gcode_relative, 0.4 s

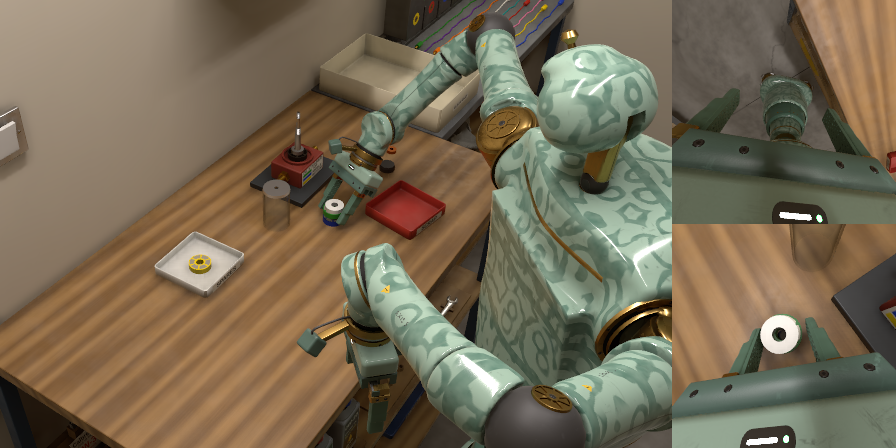R 292 -534 23, 53 24 -81, 41 -91 -1, 55. L 399 101 237, 0 0 -100, 0 -100 0, 110. Base. Camera 628 762 1118, -20 -74 -64, -97 22 4

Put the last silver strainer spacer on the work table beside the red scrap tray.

T1 G91 G1 X1.4 Y-5.9 Z52.7
